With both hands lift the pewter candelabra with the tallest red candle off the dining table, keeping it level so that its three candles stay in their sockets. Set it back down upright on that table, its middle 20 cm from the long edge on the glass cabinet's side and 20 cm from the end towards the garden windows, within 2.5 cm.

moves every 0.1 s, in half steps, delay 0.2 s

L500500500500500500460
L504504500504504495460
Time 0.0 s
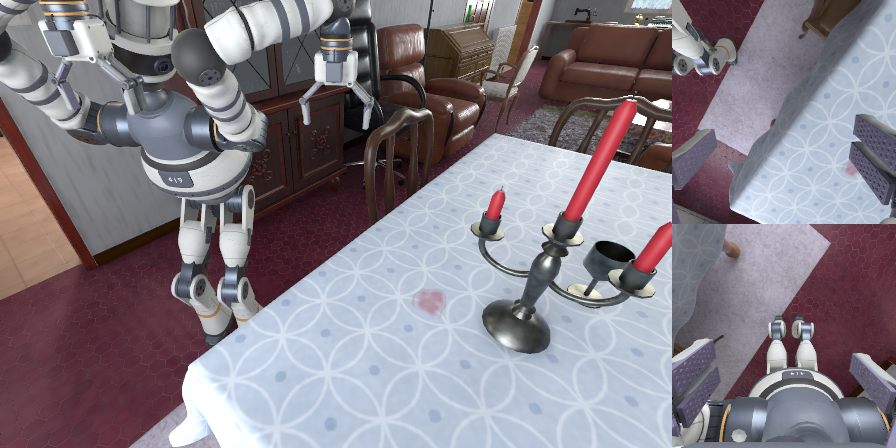C536 R391548405500600500401500510120e333519422 L500562430500600500599500489120e441525404

L514512500508508490460
L523520500514514482500
L535528499522522472460
L547536496530530465462e464552461
L558542495536536459500e460564459
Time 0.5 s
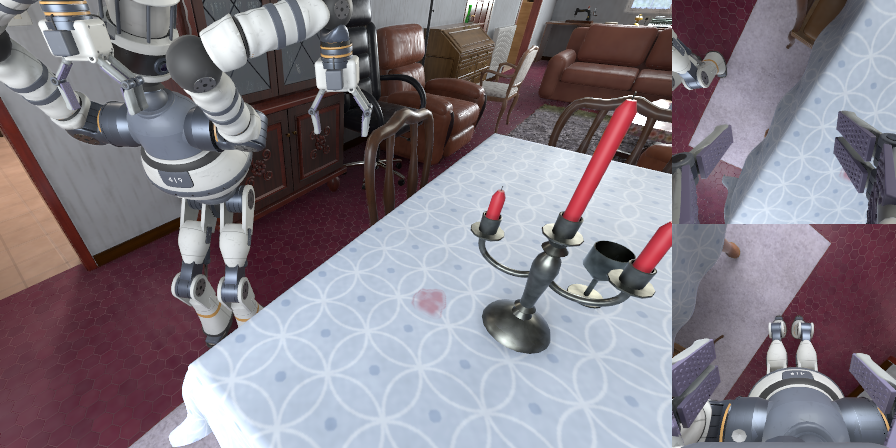C536 R391548405500600500401500510120e333519422 L504565430510599507598491481085e439527402

L566546492539542457500e461568463
L571546489540546458500e460570466
L575544484541550460500e469566472
L580546476539552461500
L571542474534548467500
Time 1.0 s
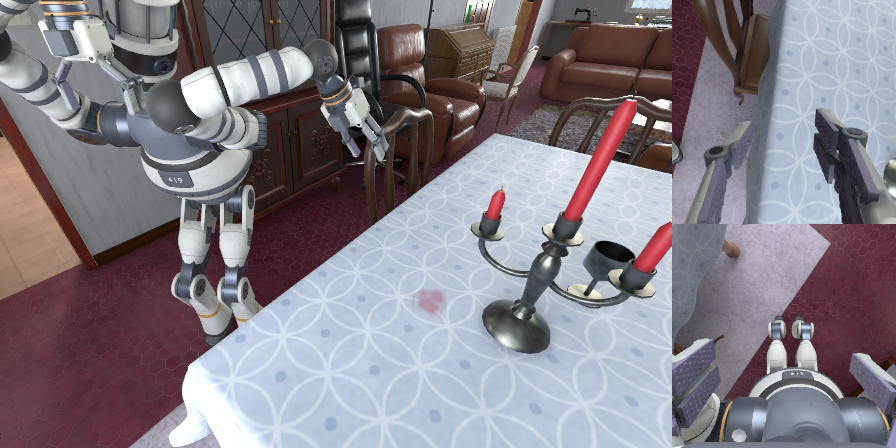C536 R391548405500600500401500510120e333519422 L521577428550583527577473442060e430542392

L558534476526540477500
L551532480522534482500e506434529
L548530479518532484500e532354577
L545528470514536484500
L545526458509538485500e595370608
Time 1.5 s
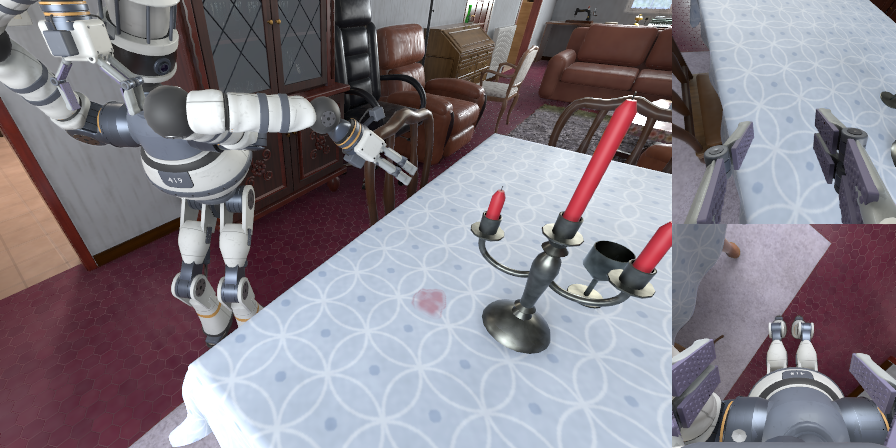C536 R391548405500600500401500510120e333519422 L538588422576561522544478413060e429544392

L547528454509538485500e594436564
L553532446507544484500e592484527
L565540431504554481500e607510513
L572548415502566480500e622532506
L568546406498570478500e618552497
